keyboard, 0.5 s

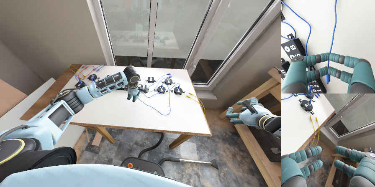R 468 406 241, 16 62 77, 71 -61 35, 26, tips 19 -21 109, 19 21 109, -19 21 109, -19 -21 109. L -38 520 402, 3 99 14, -40 14 -90, 0, tips 19 8 106, 19 -1 108, -19 -6 108, -19 6 108. Base. Head 12 50. Camera 589, 0 77 64, 100 0 0

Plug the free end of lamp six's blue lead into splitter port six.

L> a7 r19 w1 i14 e38 j8
